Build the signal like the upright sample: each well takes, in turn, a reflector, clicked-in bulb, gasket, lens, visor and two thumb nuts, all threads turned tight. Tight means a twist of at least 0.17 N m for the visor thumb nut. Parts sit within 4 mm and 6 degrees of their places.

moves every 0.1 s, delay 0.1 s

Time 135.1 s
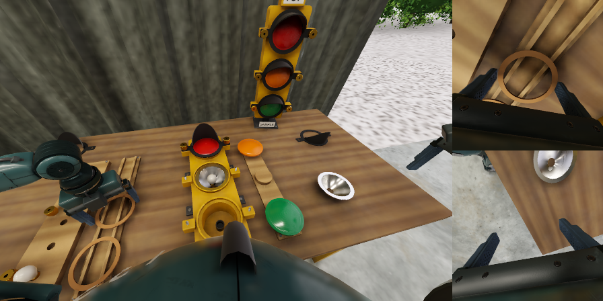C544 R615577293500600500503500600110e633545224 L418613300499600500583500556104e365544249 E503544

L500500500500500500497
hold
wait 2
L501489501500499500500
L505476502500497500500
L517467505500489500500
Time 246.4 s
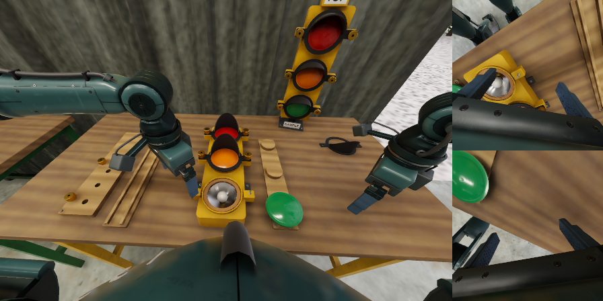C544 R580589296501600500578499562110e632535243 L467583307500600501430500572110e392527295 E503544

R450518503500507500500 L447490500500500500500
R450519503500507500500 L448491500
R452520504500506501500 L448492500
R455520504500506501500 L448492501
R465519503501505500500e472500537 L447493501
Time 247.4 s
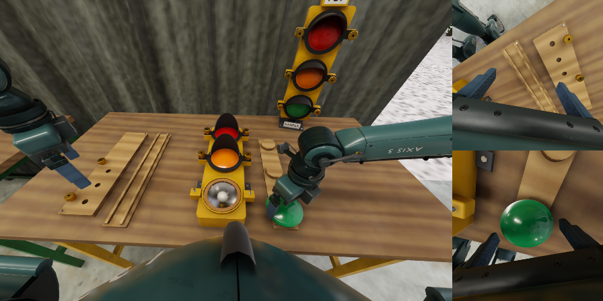C544 R542605300500600500588500548110e611529282 L409575307500600500430500571110e365540249 E503544

L460502501
L473505501
L487504501
hold
L500500500
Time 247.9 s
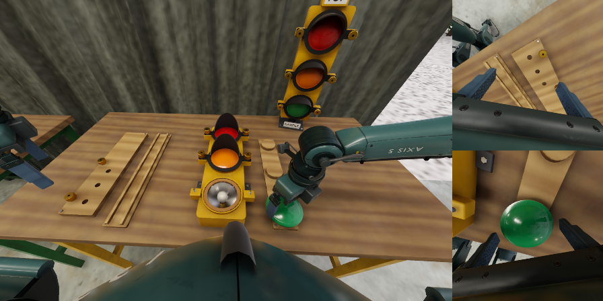C544 R542605300500600500588500547110e611530282 L391575308500600500430500571110e364543240 E503544

hold
R500500499
R500503499
R500506498
R500509498
R500511499
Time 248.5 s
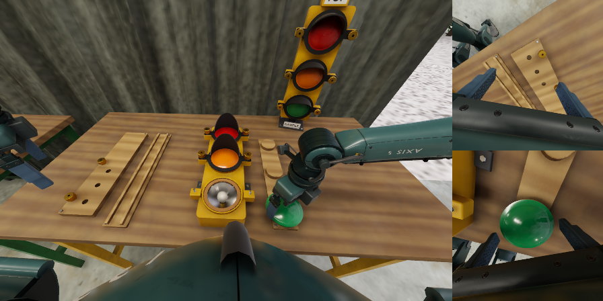C544 R542607300500600500588500547110e611530282 L390575307500600500430500571110e364543240 E503544

R500510500
R500508501
R500505500
hold
hold
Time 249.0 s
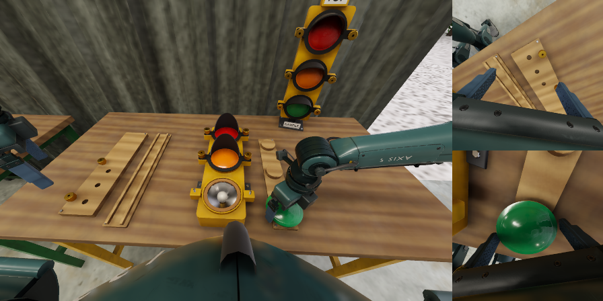C544 R542611299500600500588500547110e611533283 L391575308500600500430500571110e364543240 E503544

R500500500500500500496
hold
R500500500500500500496
hold
R500500500500500500496
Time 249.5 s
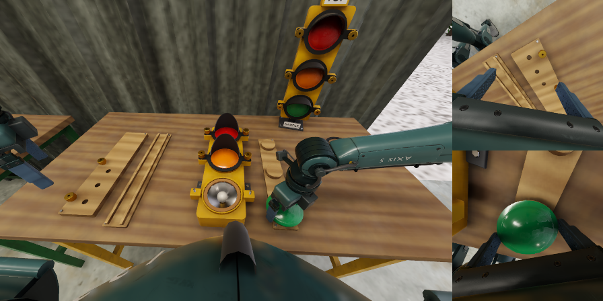C544 R542611299500600500588500547103e611533283 L391575308500600500430500571110e364543240 E503544

hold
hold
hold
R499490501
R497480501
R491469501
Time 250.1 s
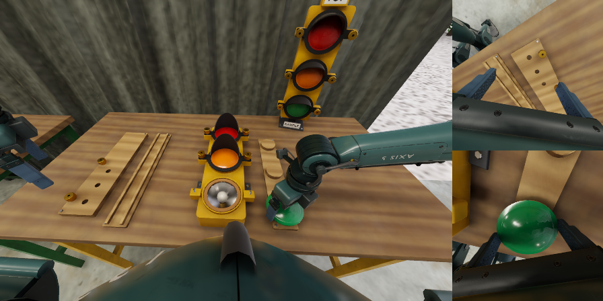C544 R542608300500600500588500547103e611532283 L391575307500600500430500571110e364543240 E503544

R483462502e487477506
R473463504
R464468505
R458476505500500500500
R455483506
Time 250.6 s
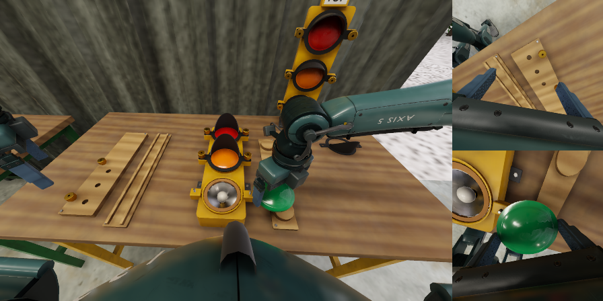C544 R528591301500600500588500547103e602522288 L391575308500600500430500571110e364543240 E503544

R453489506
R452495506e454493519
R454503506
R457510506
R471516504
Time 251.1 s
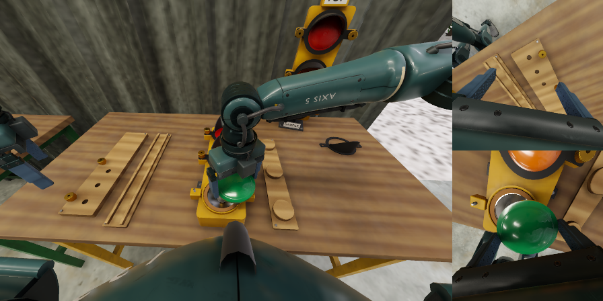C544 R503588305501600500588500547103e578518300 L391575308500600500430500571110e364543241 E503544

R484518502
R494511501
hold
hold
R501500500
R501501500
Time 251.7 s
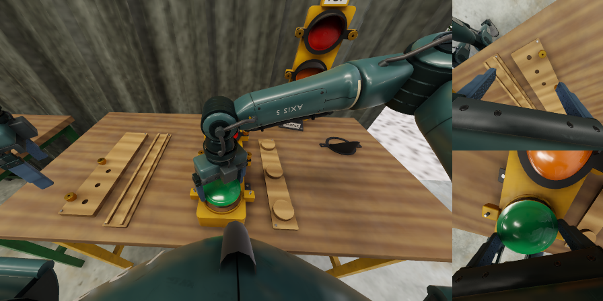C544 R497594306500600500588500547103e569521303 L391575308500600500430500571110e364543240 E503544

R502505500
R502510500
R501512500
R500512500
R500507500
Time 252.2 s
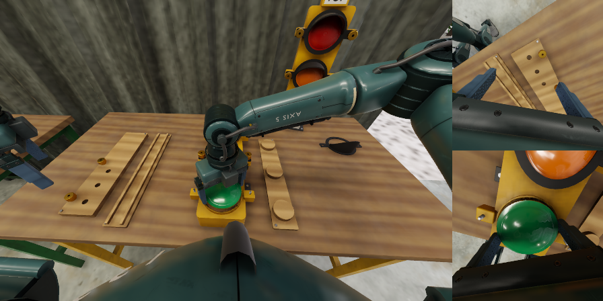C544 R497598306500600500588500547103e569523303 L391575307500600500430500571110e364543240 E503544

R501502500500500500510
hold
R500500500
hold
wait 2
R500489500
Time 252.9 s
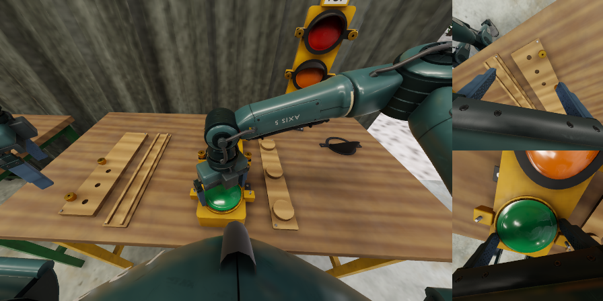C544 R497599306500600500588500547110e569524304 L391575308500600500430500571110e364543240 E503544

R503479501500502500500
R518477508500509500500 L500500500
R535482515500516500460
R545489520500520500460
R548495521500522500460
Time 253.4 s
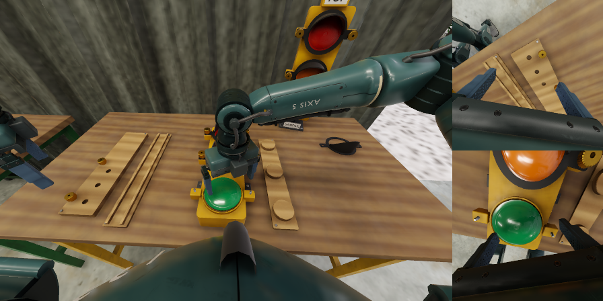C544 R505590309500600500593500536108e578520301 L391575308500600500430500571110e364543240 E503544

R548497521500523499460e538497482
R548498521500523499460e534498481
R548499522500523499460e534502480
R549501522500523500460e530504480
R549501522500523500460
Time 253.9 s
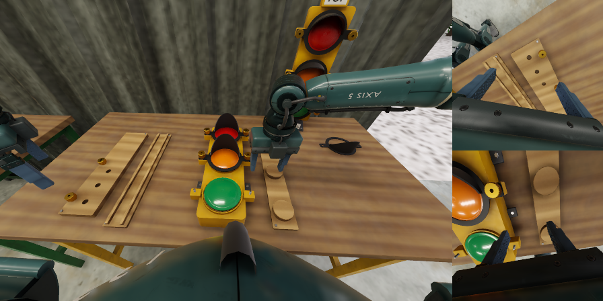C544 R531589320500600500600500494063e598520290 L391576308500600500430500571110e364543240 E503544

R547501521500522499467
R547502521500522499500
R548502521500523499500
R549502521500523500500
R548502521500522500500
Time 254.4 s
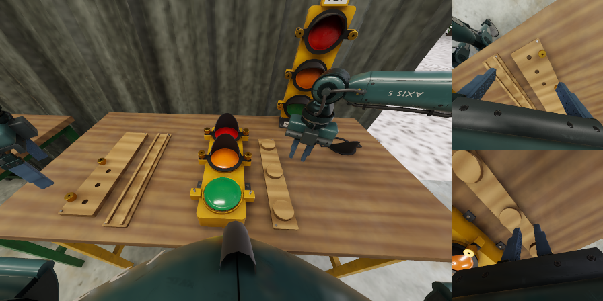C544 R558589331500600500588500453021e611523280 L391575308500600500430500571110e364543240 E503544

R548503521500522499500
R548504521500523499500e506502493
R548504522501523499500
R548503522501522499500
R548504521500522500500
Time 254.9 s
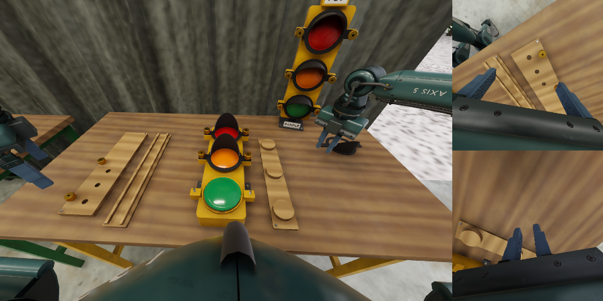C544 R584591342500600500560500420021e616526275 L391575308500600500430500571110e364543241 E503544

R548505521500523500500
R547506521500523499500
R547506521501522499500
R547507522501522499500
R544508520500521499500
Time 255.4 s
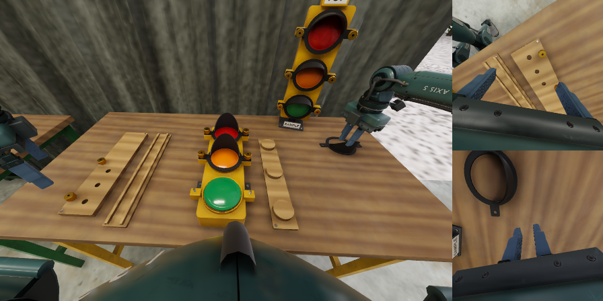C544 R610593353500600500522500402021e614530279 L391575308500600500430500571110e364543241 E503544

R533509516500516499500
R523509512501511500500
R512505507
hold
R499500500500500499500
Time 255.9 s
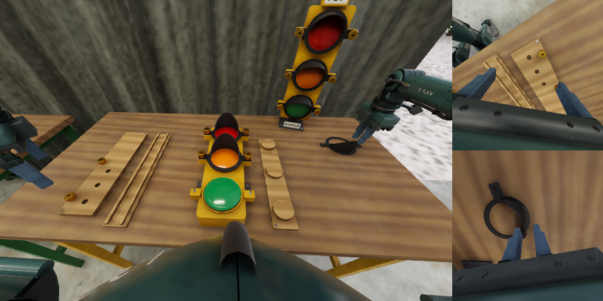C544 R627597360499600500495500400021e606537288 L391575308500600500430500571110e364543240 E503544

hold
hold
R502504502500499500500
R503509503500498500500
R501514503
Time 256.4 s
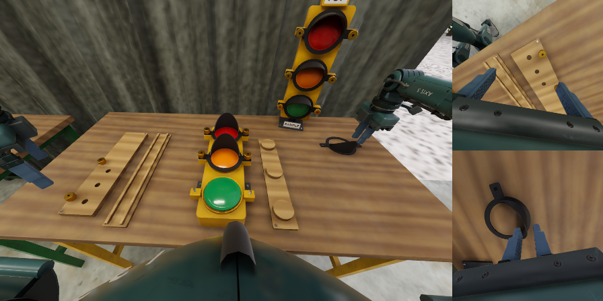C544 R627598360500600500496500400021e606537289 L391575308500600500430500571110e364543241 E503544

R500515502
R500515500
R500512500
R500507500
hold
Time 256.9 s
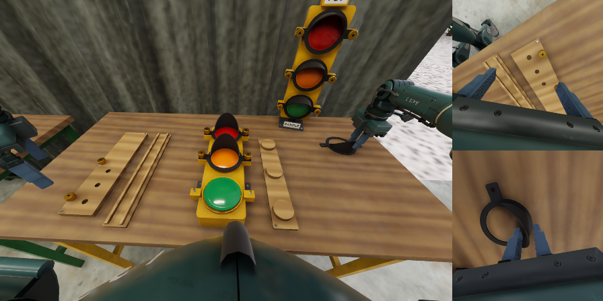C544 R627606361500600500497500400021e604541290 L391575308500600500430500571110e364543241 E503544

hold
R500500500500500500478
hold
hold
hold
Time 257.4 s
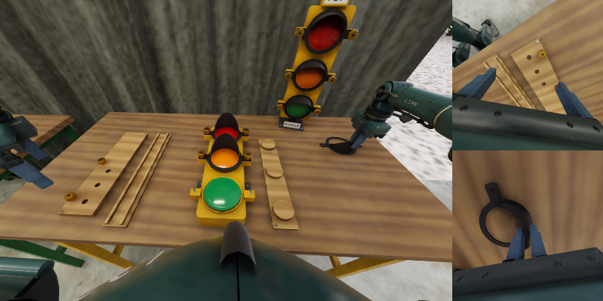C544 R627606361500600500497500400007e604542290 L391575308500600500430500571110e364543241 E503544

hold
hold
hold
hold
R500489500
R498478499500498500500
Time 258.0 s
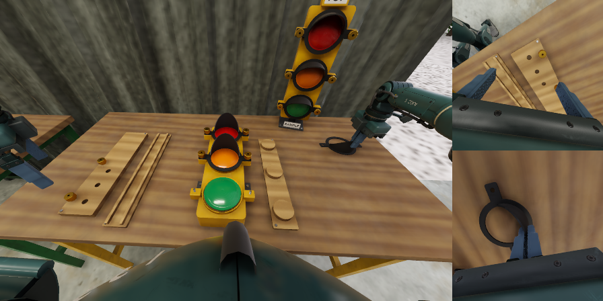C544 R627606361500600500497500400003e604542290 L391575308500600500430500571110e364543241 E503544

R489471493500491500500
R479471486500483500500
R469473480500476501500e523474474
R460478477500470501500
R455482475499466501500
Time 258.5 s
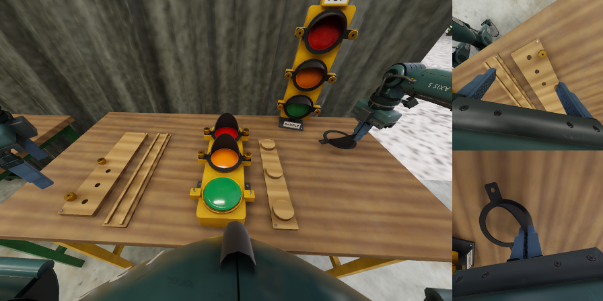C544 R617591355500600501526501403003e612531282 L390575308500600500430500571110e364543241 E503544

R453485475499464500500
R451487477500464500500
R450488477500463501500
R449489479499462501500
R449490481499462501500e496491502
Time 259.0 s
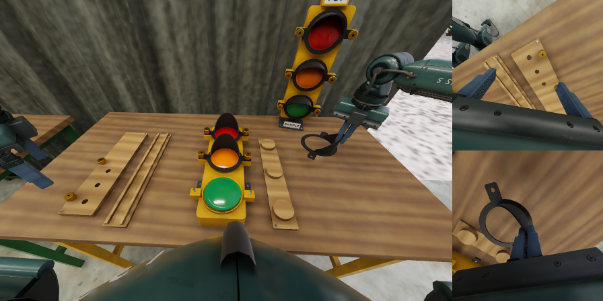C544 R591584342500600501581500441003e618525273 L391575308500600500430500571110e364543241 E503544

R448491482500463501500
R447492482500463501500
R448492485500462501500
R448493486500462500500
R447494487500462500500e478491520
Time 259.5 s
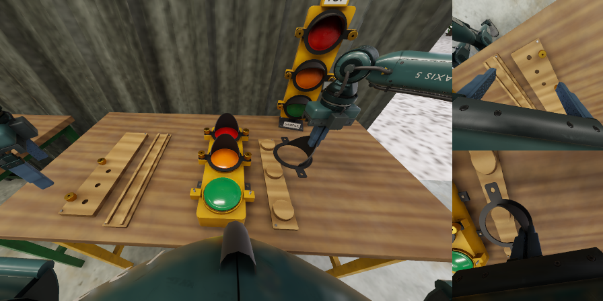C544 R563579334500600501600500508003e614522277 L391575308500600500430500571110e364543240 E503544

R445494489500462501500e474491522
R446494491500463501500
R447496492500463501500
R446496493500463501500
R445496495500463500500
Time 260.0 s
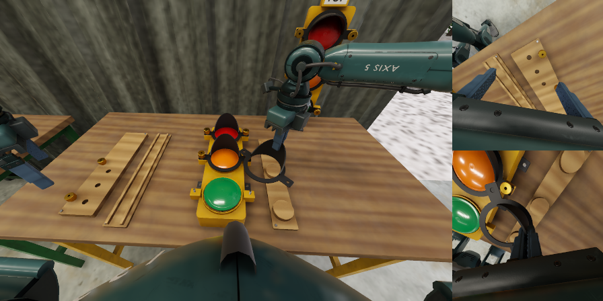C544 R533577329500600500570500572003e599518289 L391576308500600500430500571110e364543240 E503544

R446498497500464500500
R447500498500464501500e458500518
R455502499500469501500
R467504500500478501500
R480504500500487501500
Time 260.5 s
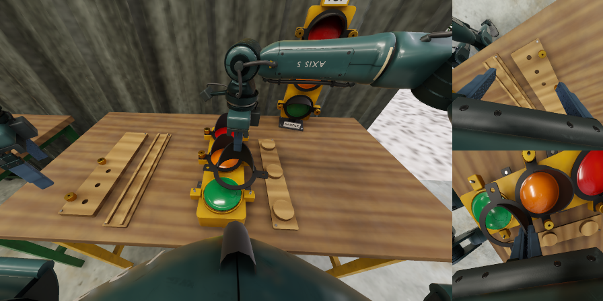C544 R506577328500600500514500599003e578518300 L391575308500600500430500571110e364543241 E503544

R492502500
R499501500500499500500
R501500500
hold
R499501496
R495503489500501500500
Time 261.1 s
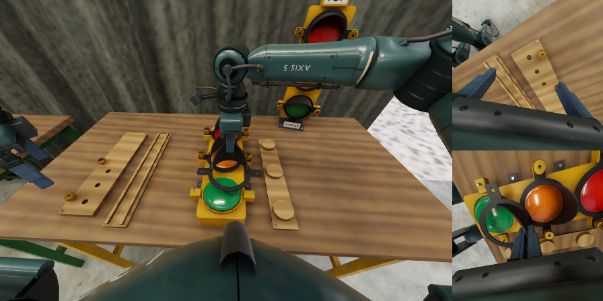C544 R503578328500600500506500600003e573520302 L391575308500600500430500571110e364543240 E503544

R493505486
R493506486
R494506488
R495506489500500501500
R496505491
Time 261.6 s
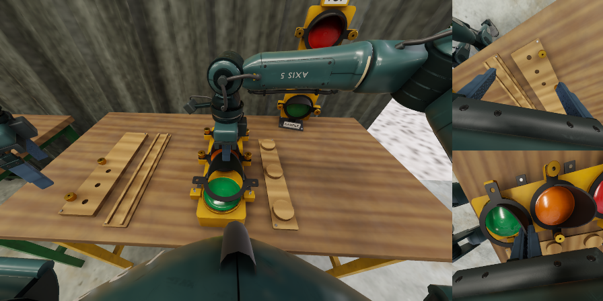C544 R500580321500600500507500600003e572520302 L391575308500600500430500571110e364543240 E503544

R497505494
R498507496
R499511498
R500511500
R500510500
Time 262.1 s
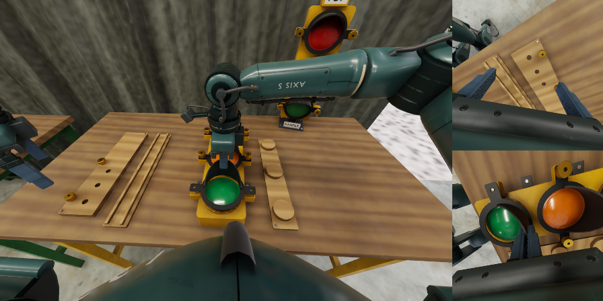C544 R498585318499600501507500600003e571521303 L391575308500600500430500571110e364543240 E503544

R500506500
R500503500
R500500500
hold
R500499500500501500516
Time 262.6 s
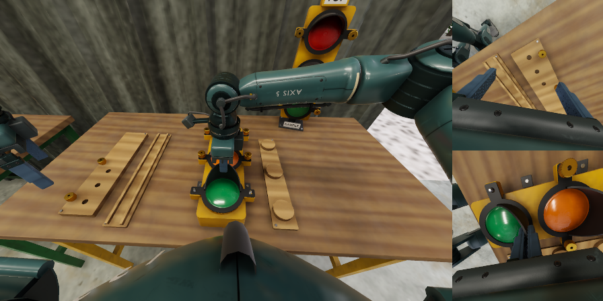C544 R498588318499600500507500600003e571523303 L391575308500600500430500571110e364543240 E503544

hold
R500500500500500500500
hold
L500500500500500500460
R500489500 L499503504500500500460
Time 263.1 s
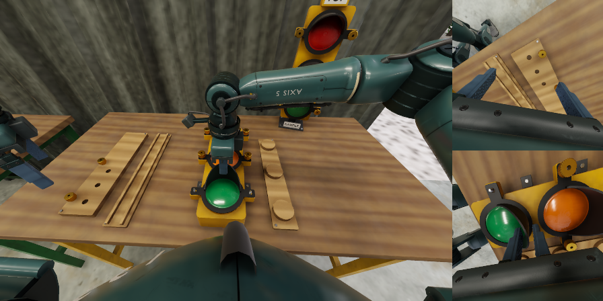C544 R498587319499600501507500600019e571523303 L391575308500600500430500571110e364543240 E503544

R501471500 L497507511500500500460
R513465498 L495512521500500500460
R531472494 L493518531500500500460
R545483491e542491483 L492522538501500500460
R551490490e547495479 L491524541501500501466
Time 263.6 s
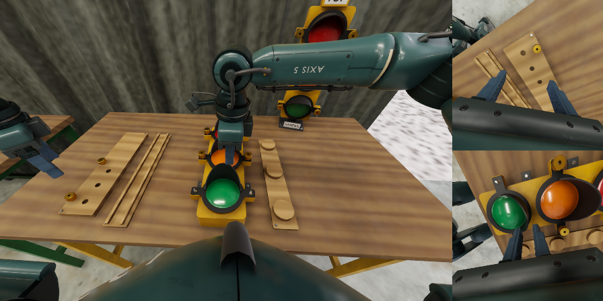C544 R504575317499600501507499600019e578518300 L389581316500600499430501571071e365542247 E503544

R552494489e547500477 L490525540e508494531
R552496489 L490526539
R553497490 L490526539
R552499490 L492527536
R553499489 L493525530
